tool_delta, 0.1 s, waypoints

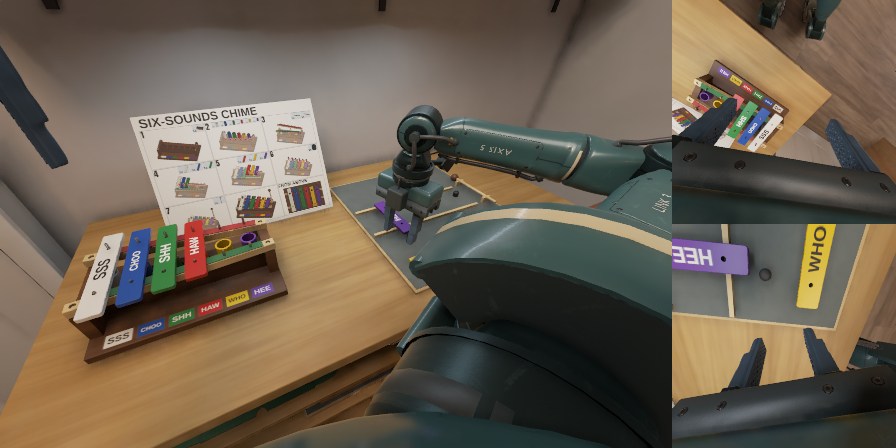R 132 349 418, 0 100 0, 69 0 -72, 47. L -240 71 130, 0 100 0, -67 0 -75, 110. Base. Head -48 38. Camera 441, 0 62 78, 100 0 0

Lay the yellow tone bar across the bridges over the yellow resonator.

R560544525499501526500 L500500500500500500500 B500500500 E501500
